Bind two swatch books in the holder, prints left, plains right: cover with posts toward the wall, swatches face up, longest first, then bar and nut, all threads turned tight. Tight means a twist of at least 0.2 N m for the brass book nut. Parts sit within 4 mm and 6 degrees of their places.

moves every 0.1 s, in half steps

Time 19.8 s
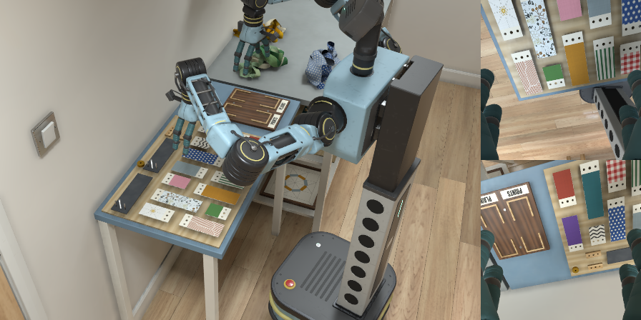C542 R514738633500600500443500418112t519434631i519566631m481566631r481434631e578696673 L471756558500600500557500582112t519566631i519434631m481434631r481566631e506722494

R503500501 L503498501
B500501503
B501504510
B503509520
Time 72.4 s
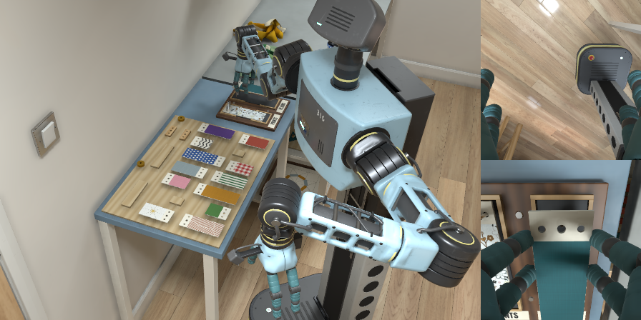C542 R511806696500600500537500593046t519470631i519531631m481531631r481470631e534754623 L517724409500600500466500594112t519566631i519434631m481434631r481566631e590690400

R501502502502502499500
hold
hold
hold
hold
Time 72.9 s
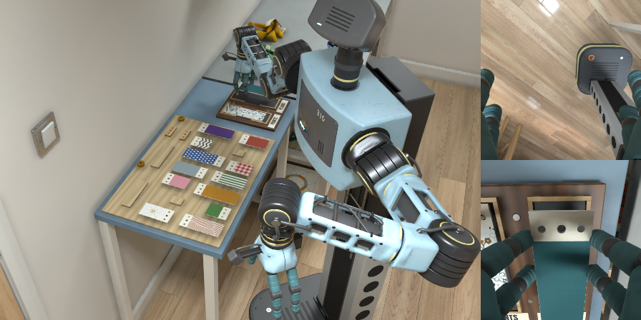C542 R511806696501600500538499593046t519470631i519531631m481531631r481470631e534754623 L517724409500600500466500594112t519566631i519434631m481434631r481566631e590690400

hold
R503498498
hold
R503498498
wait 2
R502500499
R502504499
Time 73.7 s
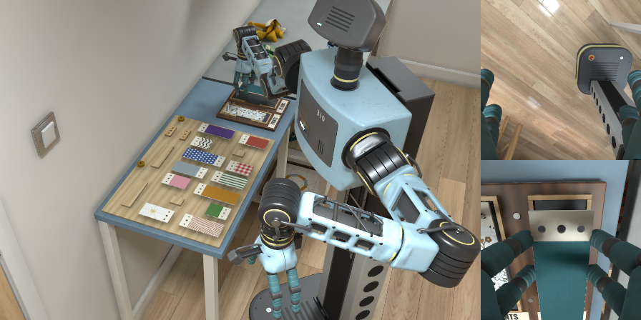C542 R511806696501600500538499593046t519470631i519531631m481531631r481470631e534754623 L517724409500600500466500594112t519566631i519434631m481434631r481566631e590690400

R502510499500498500500
R502514499
hold
R502506499
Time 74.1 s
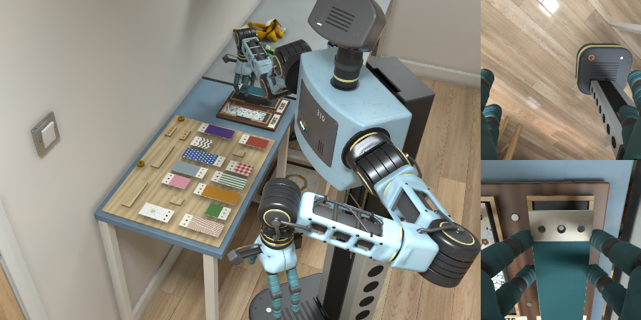C542 R511808696501600500537499593046t519470631i519531631m481531631r481470631e534755623 L517724409500600500466500594112t519566631i519434631m481434631r481566631e590690400

hold
hold
hold
R502504499
R502510499
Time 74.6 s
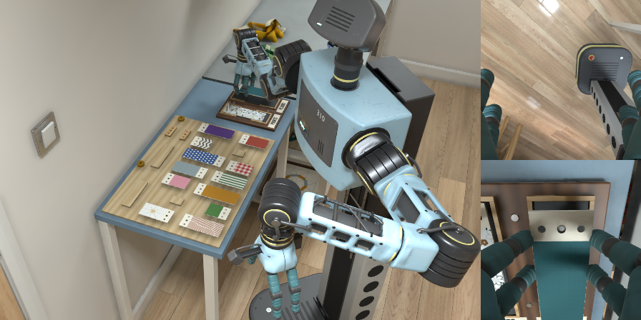C542 R511809695501600500537499593046t519470631i519531631m481531631r481470631e534755623 L517724409500600500466500594112t519566631i519434631m481434631r481566631e590690400

R502522499
R502530499
R502530499
R502522499t500510498i500485497m500484496r500516496
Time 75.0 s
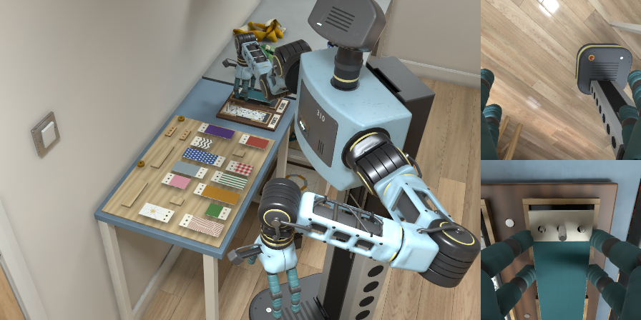C542 R511814695501600500537500593046t519470631i519531631m481531631r481470631e534755623 L517724409500600500466500594112t519566631i519434631m481434631r481566631e590690400

R502512499t500503499i500495499m500494499r500505499
Rt500499500i500501500m500501500r500499500
Rt500497500i500503500m500503500r500497500
Rt500495500i500505500m500505500r500495500
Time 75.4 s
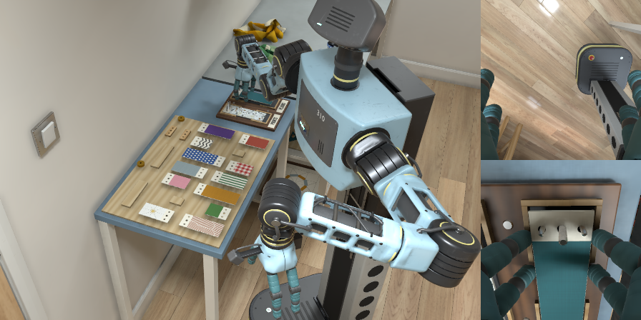C542 R511815695501600500537499593051t519467631i519534631m481534631r481467631e534755623 L517724409500600500466500594112t519566631i519434631m481434631r481566631e590690400

Rt500494500i500505500m500505500r500494500
Rt500496500i500503500m500503500r500496500
Ri500501500m500501500
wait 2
R503490501
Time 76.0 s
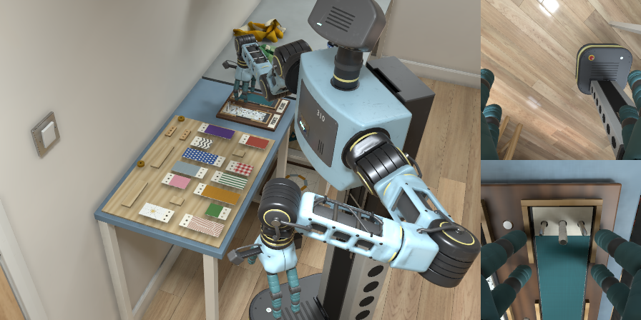C542 R511815695501600500537499593058t519463631i519537631m481537631r481463631e534755623 L517724409500600500466500594112t519566631i519434631m481434631r481566631e590690400

R503482501
R501482502e527492510
Re551482521
Re572470533
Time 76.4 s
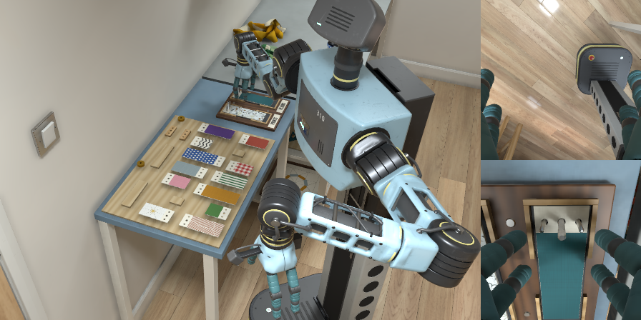C542 R511812696501600501537499593059t519463631i519537631m481537631r481463631e537754624 L517724408500600500466500594112t519566631i519434631m481434631r481566631e590690400

Re574460536
Re569452539
Re561442541
Rt500499500i500501500m500501500r500499500e552434542
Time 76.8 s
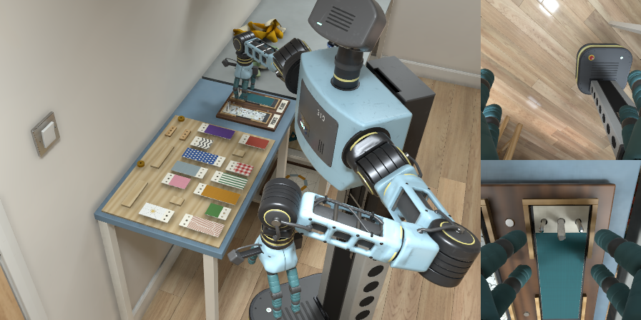C542 R511812696502600501536498593059t519463631i519537631m481537631r481463631e549747630 L517724409500600500466500594112t519566631i519434631m481434631r481566631e590690400

R503484494t500498500i500502500m500502500r500497500e545440534
R502462487e541456520
R496450470m500502500e546478504
R489454444i500501500
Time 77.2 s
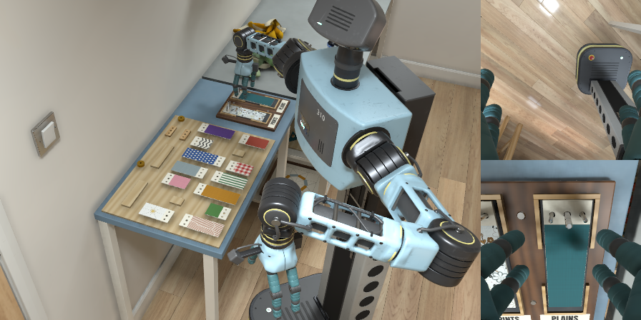C542 R511807693501600501537499593062t519461631i519539631m481539631r481461631e556739634 L517724409500600500466500594112t519566631i519434631m481434631r481566631e590689400

R482470411
R473484380
R467494358
R465498343
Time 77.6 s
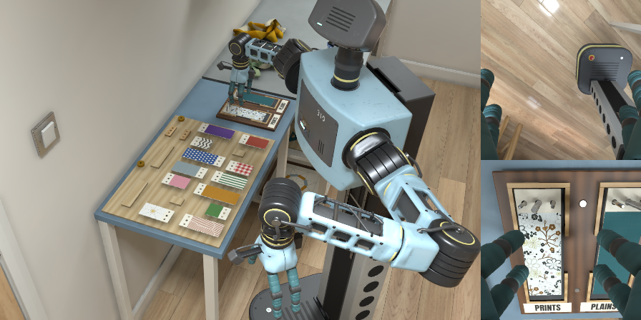C542 R506804673501600502537498593062t519461631i519539631m481539631r481461631e566741629 L517724409500600500466500594112t519566631i519434631m481434631r481566631e590690400

R464500336
R463500335e526524462
R461500336e516524468
R461500336e505524472
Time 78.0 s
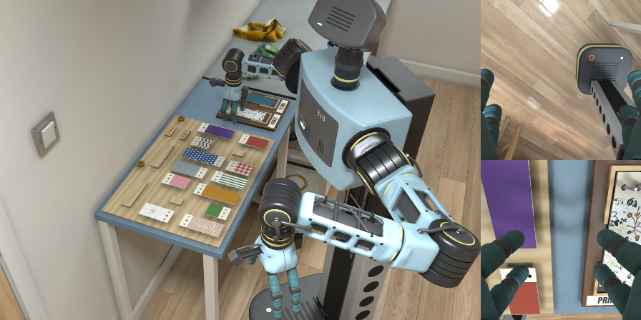C542 R499804646501600502537498593062t519461631i519539631m481539631r481461631e571746622 L517724408500600500466500594112t519566631i519434631m481434631r481566631e590689400

R461500336e494530473
R461498336497502502500e483532475
R463498335e474536478
R463498335e462540478
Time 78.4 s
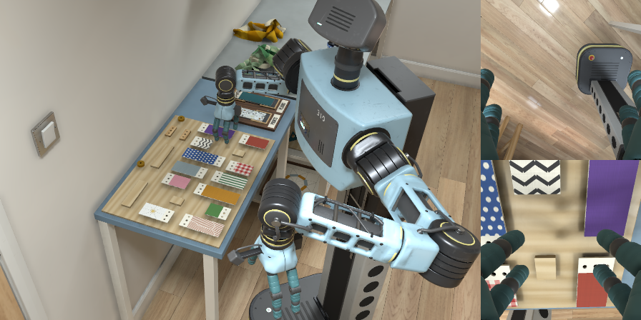C542 R492804619500600501537499593062t519461631i519539631m481539631r481461631e569751618 L517724408500600500466500594112t519566631i519434631m481434631r481566631e590689400

R461500336e449544476
R461498336e437548471
R461498336e427550466
R461498336e420552456
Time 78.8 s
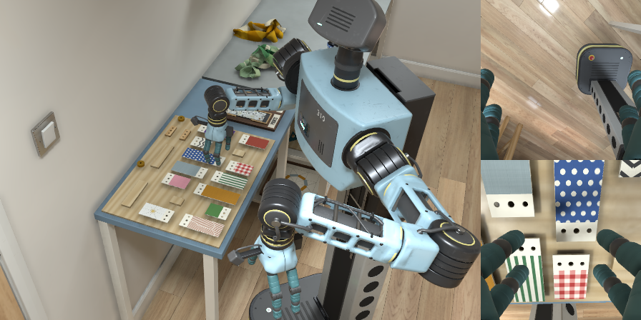C542 R486804591501600501537499593062t519461631i519539631m481539631r481460631e560758614 L517724408500600500466500594112t519566631i519434631m481434631r481566631e590689400

R464502345e414544459
R468506359e420538456
R475518388
R480528417
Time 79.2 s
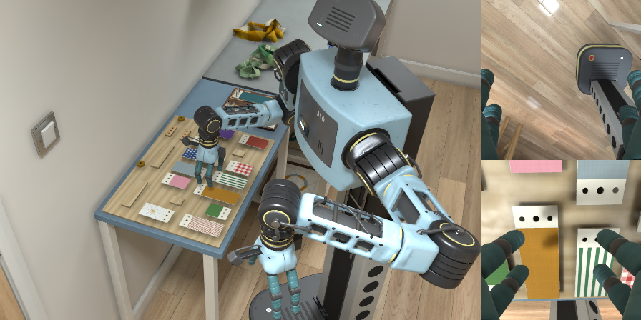C542 R480806569501600501537499593062t519461631i519539631m481539631r481460631e546765606 L517724408500600500466500594112t519566631i519434631m481434631r481566631e590690400

R489534449
R495530475
R498520492
hold
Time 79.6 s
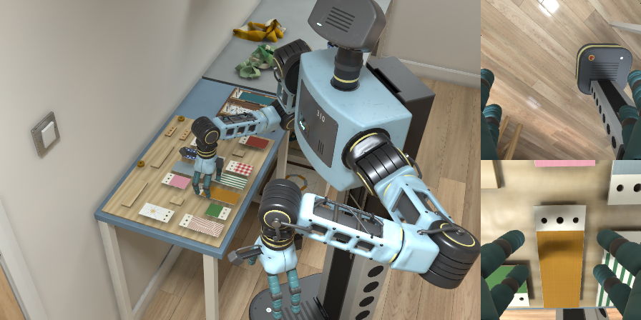C542 R479811564500600501537499593062t519461631i519539631m481539631r481460631e544767603 L517724408500600500466500594112t519566631i519434631m481434631r481566631e590690400

hold
R501500502498500501500
hold
hold
hold
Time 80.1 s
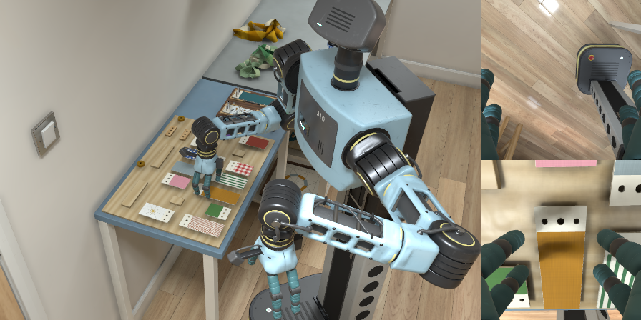C542 R479811564500600500537500593062t519461631i519539631m481539631r481460631e544767603 L517724408500600500466500594112t519566631i519434631m481434631r481566631e590690400

hold
R500500504
hold
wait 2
R503508501t500501500i500498500m500498500r500502500
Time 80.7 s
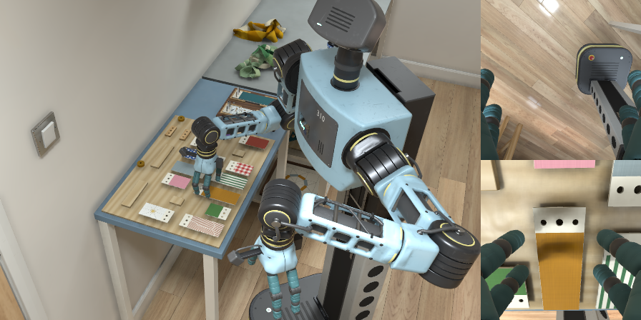C542 R479811564500600500537500593062t519461631i519539631m481539631r481461631e544767603 L517724408500600500466500594112t519566631i519434631m481434631r481566631e590690400

R504516500t500505500i500492500m500492500r500508500
R504526500t500501500i500499500m500499500r500501500
R504530500t500501500i500501500m500499500r500501500
R503528501t500499500i500502500m500502500r500498500
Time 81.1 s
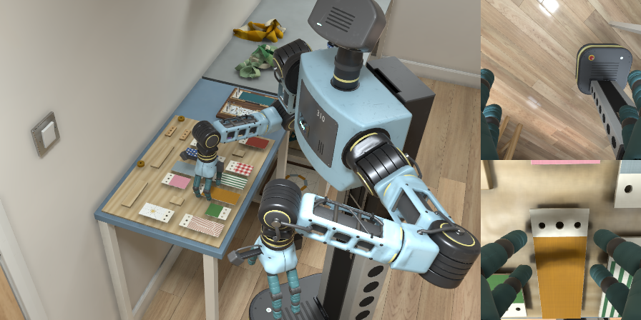C542 R479815564500600500537500593058t519463631i519537631m481536631r481464631e545767602 L517724408500600500466500594112t519566631i519434631m481434631r481566631e590690400

R501520502r500499500
R501512502
hold
hold
Rt500505500i500495500m500495500r500505500
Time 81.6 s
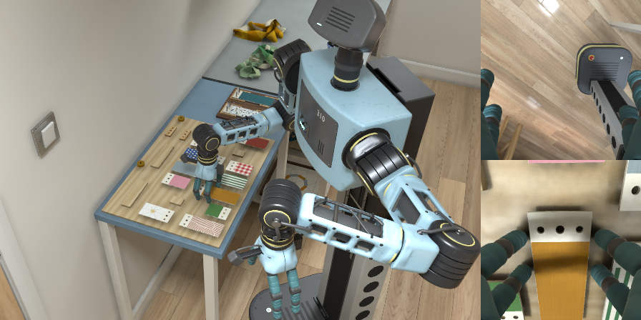C542 R479817564500600500537500593058t519463631i519537631m481537631r481463631e545767602 L517724408500600500466500594112t519566631i519434631m481434631r481566631e590690400

hold
Rt500505500m500495500
Rt500505500i500495500m500495500r500505500
Rt500505500i500495500m500495500r500505500
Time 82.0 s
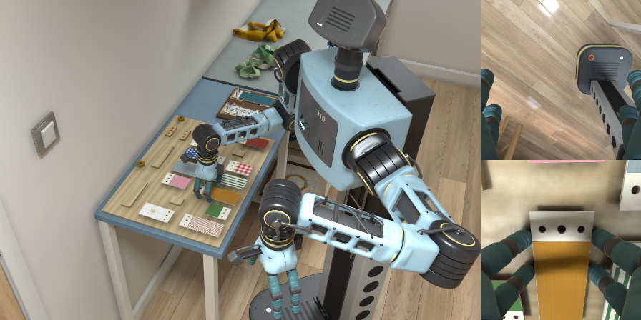C542 R479817564500600500537500593049t519468631i519534631m481533631r481467631e545767602 L517724408500600500466500594112t519566631i519434631m481434631r481566631e590690400

Rt500499500i500499500m500495500r500505500
Rt500501500i500498500m500498500r500502500
Rt500506499i500490499m500491499r500509499
Rt500512497i500483496m500483496r500516496
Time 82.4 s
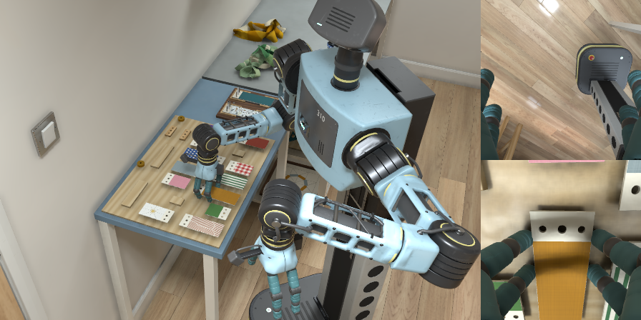C542 R479817564500600500537500593048t519469631i519533631m481532631r481468631e545767602 L517724408500600500466500594112t519566631i519434631m481434631r481566631e590690400

Rt500514497i500478495m500478495r500521495
hold
Rr500519495
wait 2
R501492502
R502480503
R503458514
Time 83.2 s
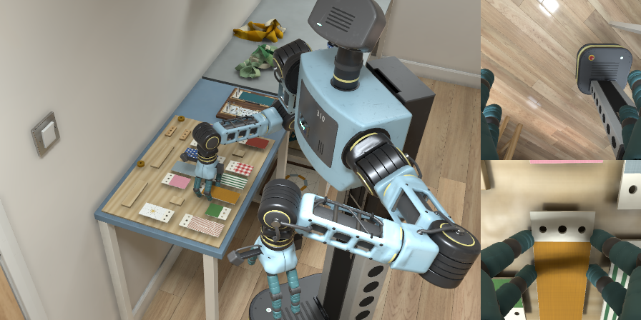C542 R479815564500600500537500593046t519471631i519532631m481531631r481470631e545767602 L517724408500600500466500594112t519566631i519434631m481434631r481566631e590690400

R507440528e501490522
R514436557
R521444585
R528464618
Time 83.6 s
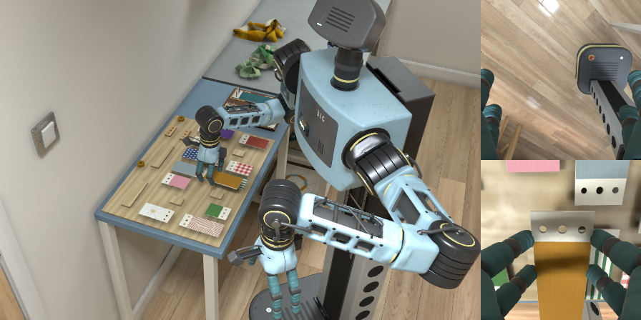C542 R482805573500600500537501593046t519471631i519532631m481531631r481470631e548765607 L517724408500600500466500594112t519566631i519434631m481434631r481566631e590690400

R533480638
R535492653502498499500
R539498660e575444547
R538500663e570446538
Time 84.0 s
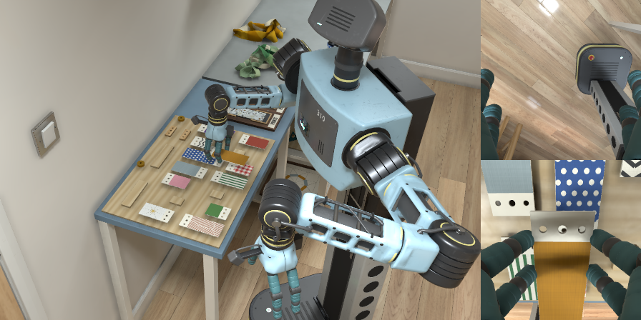C542 R488804598500600499537501593045t519471631i519532631m481531631r481470631e560757616 L517724408500600500466500594112t519566631i519434631m481434631r481566631e590690400

R538500663e561448530
R538500663e551454521
R538500663e541458520
R539500664
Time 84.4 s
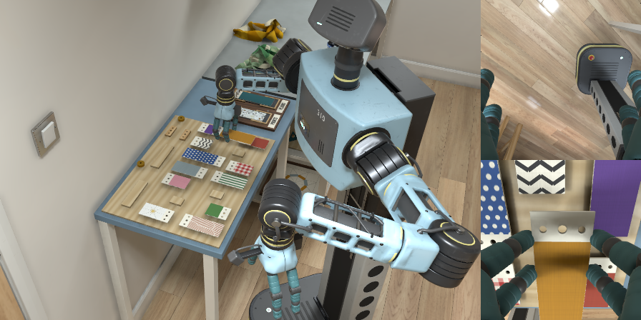C542 R494804625500600499537501593045t519471631i519532631m481531631r481470631e569749620 L517724408500600500466500594112t519566631i519434631m481434631r481566631e590689400

R539500664503498501500
R539498664e504480516
R538500663e491494512
R540500662e480494518
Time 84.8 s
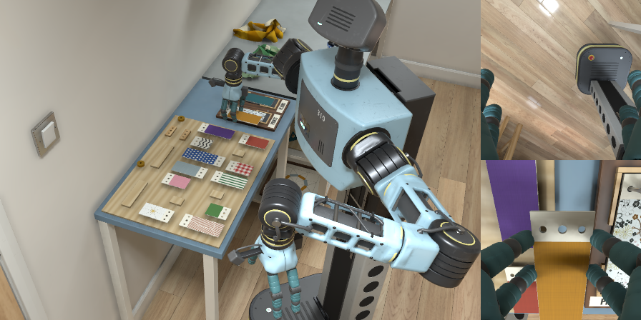C542 R500804652500600499536501593045t519471631i519532631m481531631r481470631e571745623 L517724408500600500466500594112t519566631i519434631m481434631r481566631e590690400

R540502662
R539500660
R538500658
R535500646
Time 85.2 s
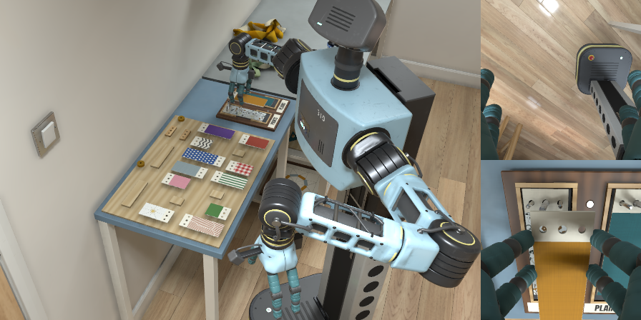C542 R507804679500600499536501593045t519471631i519532631m481531631r481470631e565742628 L517724409500600500466500594112t519566631i519434631m481434631r481566631e590690400

R530500628
R523504597
R517508566
R509510536
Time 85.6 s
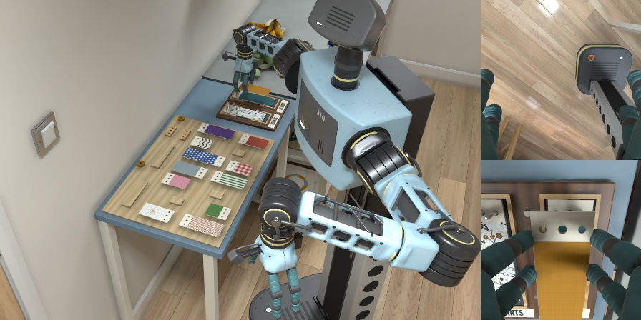C542 R510805694500600499536501593045t519471631i519532631m481531631r481470631e557738634 L517724409500600500466500594112t519566631i519434631m481434631r481566631e590690400

R505510518
hold
R503504501502498499500
hold
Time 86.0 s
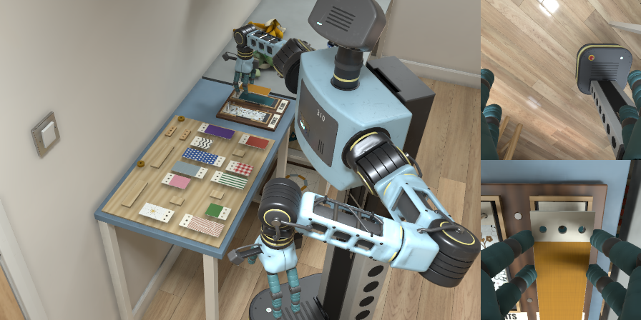C542 R511806696500600500535500594045t519471631i519532631m481531631r481470631e555738635 L517724409500600500466500594112t519566631i519434631m481434631r481566631e590690400

hold
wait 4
R501498497
hold
hold
